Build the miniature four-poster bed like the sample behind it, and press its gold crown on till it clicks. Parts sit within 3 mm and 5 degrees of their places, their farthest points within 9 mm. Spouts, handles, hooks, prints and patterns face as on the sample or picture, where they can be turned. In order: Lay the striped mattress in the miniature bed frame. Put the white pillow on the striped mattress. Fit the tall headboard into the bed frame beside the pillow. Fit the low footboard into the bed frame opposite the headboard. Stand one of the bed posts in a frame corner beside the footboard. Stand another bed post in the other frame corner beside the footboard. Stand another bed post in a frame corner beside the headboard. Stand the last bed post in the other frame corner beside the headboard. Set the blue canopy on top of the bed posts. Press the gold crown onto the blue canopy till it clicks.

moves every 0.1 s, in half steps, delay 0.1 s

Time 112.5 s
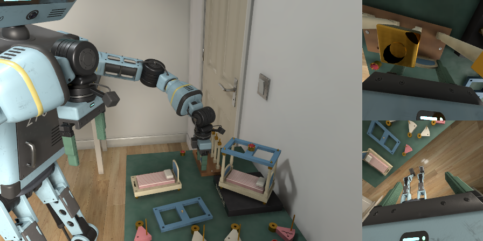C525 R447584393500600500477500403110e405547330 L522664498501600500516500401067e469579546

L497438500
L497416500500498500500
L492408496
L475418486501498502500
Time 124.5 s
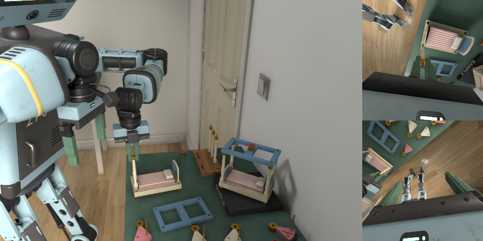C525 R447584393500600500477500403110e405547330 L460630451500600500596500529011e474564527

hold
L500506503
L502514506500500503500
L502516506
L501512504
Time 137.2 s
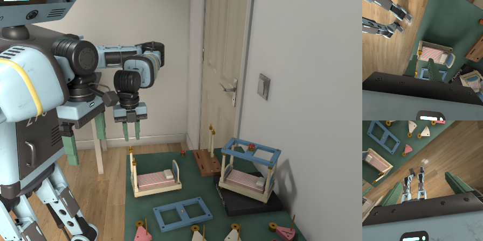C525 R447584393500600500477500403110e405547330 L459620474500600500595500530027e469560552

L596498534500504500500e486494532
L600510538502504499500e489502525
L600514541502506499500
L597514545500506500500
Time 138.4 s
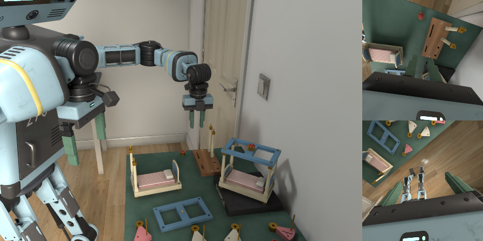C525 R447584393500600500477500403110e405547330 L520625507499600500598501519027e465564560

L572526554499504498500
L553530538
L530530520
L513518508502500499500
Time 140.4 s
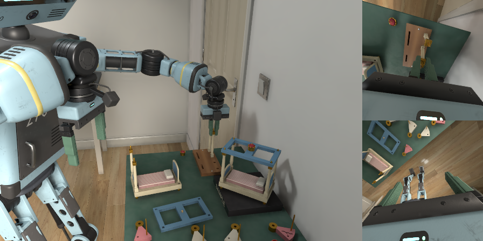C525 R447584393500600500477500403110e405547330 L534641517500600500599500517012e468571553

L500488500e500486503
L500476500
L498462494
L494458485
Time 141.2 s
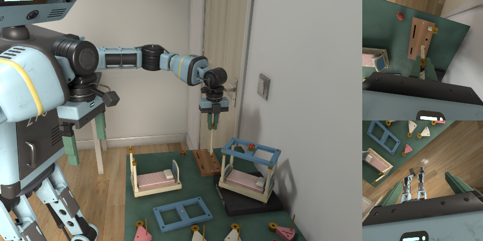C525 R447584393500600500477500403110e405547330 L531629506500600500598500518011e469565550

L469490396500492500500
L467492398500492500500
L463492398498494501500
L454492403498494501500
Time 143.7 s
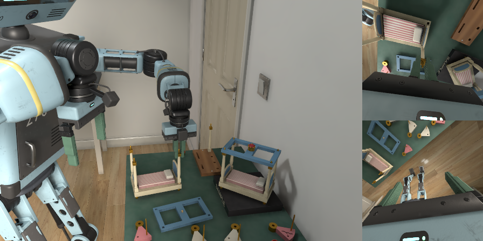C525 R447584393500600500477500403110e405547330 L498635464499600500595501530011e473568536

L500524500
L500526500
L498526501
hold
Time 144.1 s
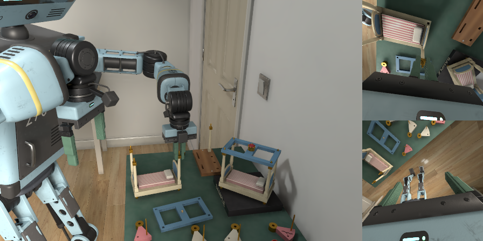C525 R446584393500600500477500403110e405547330 L498637464499600500595501530011e473568535

hold
hold
hold
L500514503
L500506503500500500513
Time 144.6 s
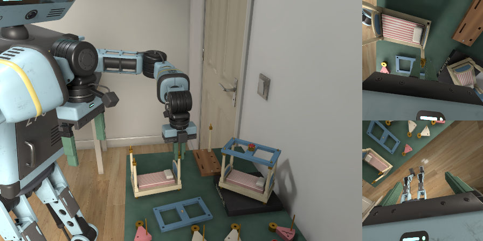C525 R446585393500600500477500403110e405548330 L498637464500600500595500530011e473568536

L498502501
hold
hold
L500496500
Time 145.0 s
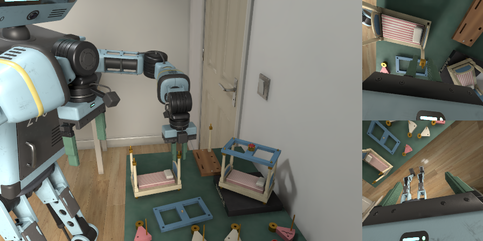C525 R447584393500600500477500403110e405547330 L498637464499600500595500530024e473568536

L500486500
L500470500
L501454502
L502446506500500500503
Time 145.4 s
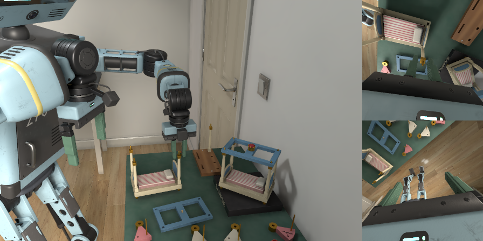C525 R447584393500600500477500403110e405547330 L498632464500600500595500530024e473565537

L507456527
L512472551
L518488576498502501500
L524498591500506500500
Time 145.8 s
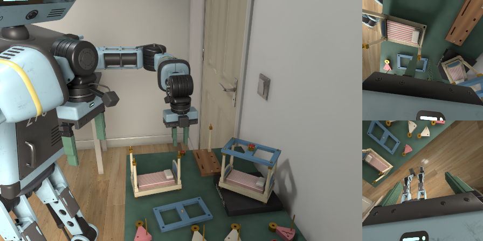C525 R447584393500600500477500403110e405547330 L500624472500600500596500530027e471562546

L529504598500506500500
L532506595500506500500e476496562
L540508592500506500500e478496551
L545508589500506500500
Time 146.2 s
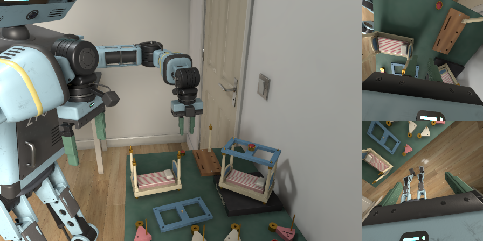C525 R447584393500600500477500403110e405548330 L507624493500600500597500525027e466562559

L551508587501506502500
L555508586503506500500
L559508584502506499500
L561510580500506500500
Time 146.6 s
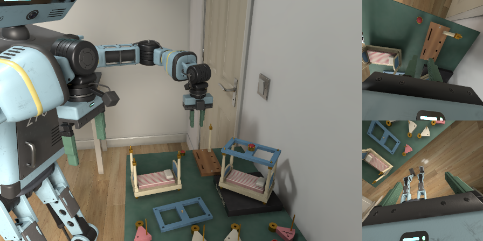C525 R447584393500600500477500403110e405547330 L519626512499600500598500521027e463563565

L559514574500506500500
L552520564
L536526546500502497500
L520526525
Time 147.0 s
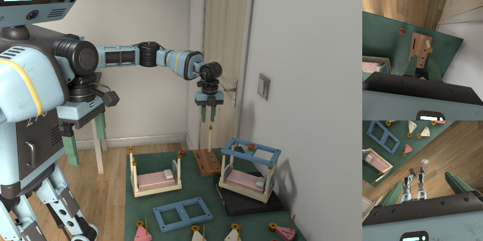C525 R447584393500600500477500403110e405547330 L531630527499600500598501517027e463565563

L507516510
L502506503
L500502500
hold
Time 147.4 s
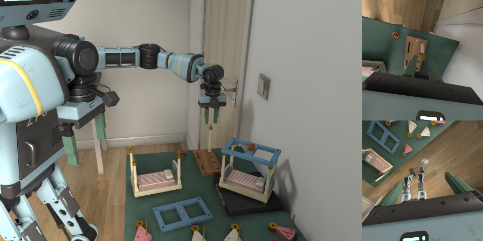C525 R447584393500600500477500403110e405547330 L532633529500600500599500517027e464566563

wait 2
L500510500501502502500
L500520500
L502530499
L502532499
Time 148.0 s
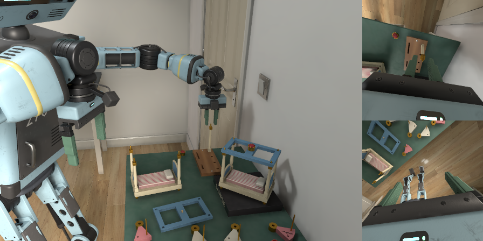C525 R447584393500600500477500403110e405547330 L532635529500600501599500516027e464568562

L500528500
L498518501
L500510500
hold
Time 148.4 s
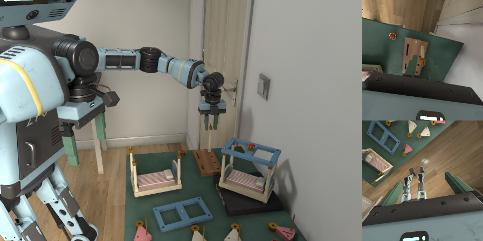C525 R447584393500600500477500403110e405547330 L532641529500600501599500516027e464570561

L500500500
L500500500500500500479
hold
hold
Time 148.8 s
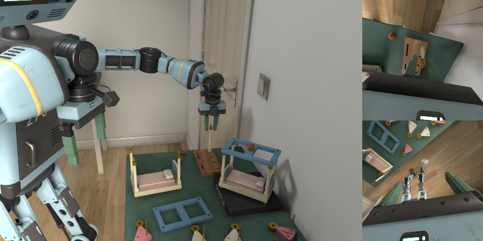C525 R447584393500600500477500403110e405547330 L532641529500600501599500516012e464570561

hold
L500498500
L500488500
L498474501
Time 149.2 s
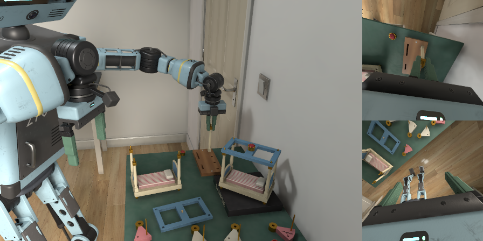C525 R447584393500600500477500403110e405547330 L532640529500600501599500516011e464570561

L495462496
L489458488
L471462467500498500500e493474515
L451468447498496501500
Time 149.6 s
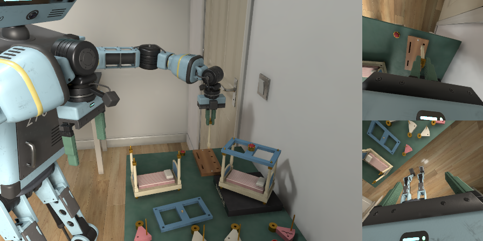C525 R447584393500600500477500403110e405547330 L529632526500600501599500517011e463565564

L435478431498494501500
L430486425500492500500
L426490423500492500500
L427492420498492501500
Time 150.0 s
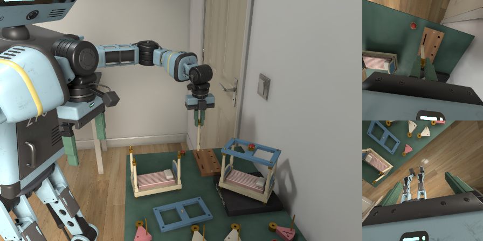C525 R447584393500600500477500403110e405548330 L514628510500600500598500522011e462563566

L428492422498492501500
L428494422501492502500
L430500425500492500500e514494472
L435506431498492501500
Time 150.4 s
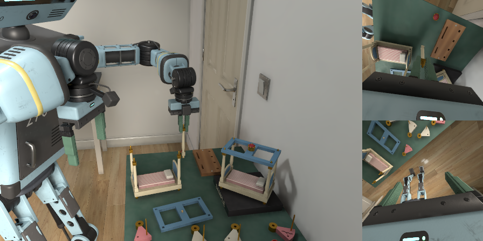C525 R447584393500600500477500403110e405547330 L498627493500600500596500528011e464563562

L455516451
L474524472
L489516488500500500500
L498504497
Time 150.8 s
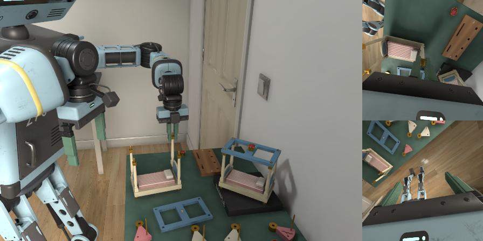C525 R447584393500600500477500403110e405547330 L491630486500600500595500530011e466564558

hold
hold
L504510495
L506518491503498500500
L502516493
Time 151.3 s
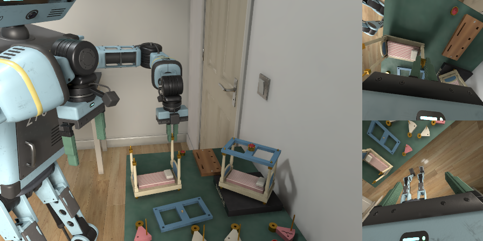C525 R447584393500600500477500403110e405547330 L492631485500600500595500530011e467565556

L500512497
L500510500
L500510500
L500506500
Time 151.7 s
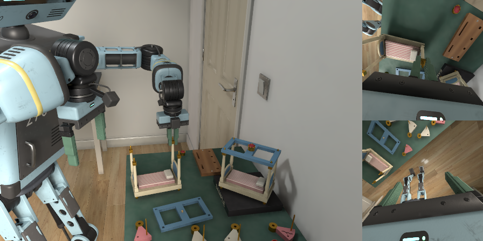C525 R447584393500600500477500403110e405547330 L492634484500600501595500531011e467566556

hold
hold
L500510500
L500516500
L500520500
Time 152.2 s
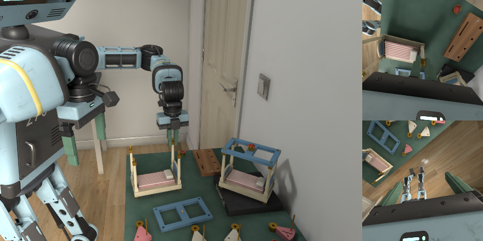C525 R447584393500600500477500403110e405547330 L492635484500600501595500531011e467567555

L500522500
L501526502
L501526502
hold
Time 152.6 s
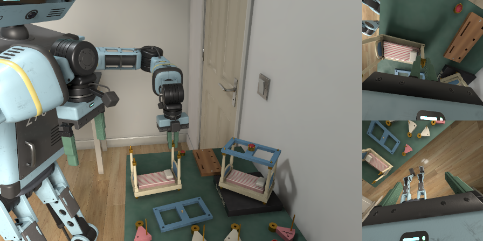C525 R446584393500600500477500403110e405547330 L492637484499600501595500531011e467568555

hold
hold
hold
L500514500
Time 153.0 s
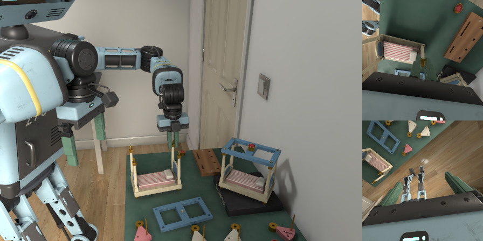C525 R446585393500600500477500403110e405547330 L492637484499600501595500530011e467568555

L500504500499500498513
L501502502
hold
hold
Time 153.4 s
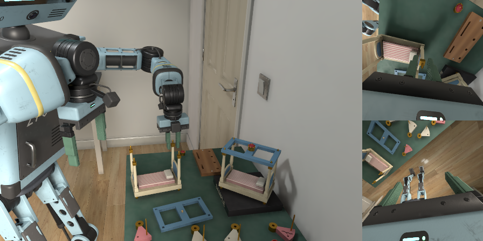C525 R447584393500600500477500403110e405547330 L492637484500600501595500531024e467568556

L497496500
L500484500
L500466500
L499452498
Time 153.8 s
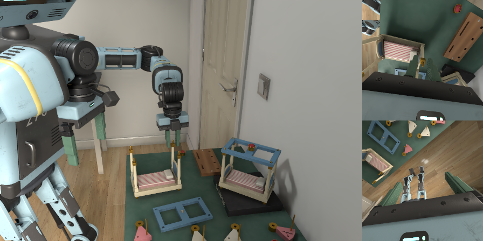C525 R447584393500600500477500403110e405547330 L492633484500600501595499530024e467566556

L497448492
L489464475
L481488454500500503517e514488465
L475512432
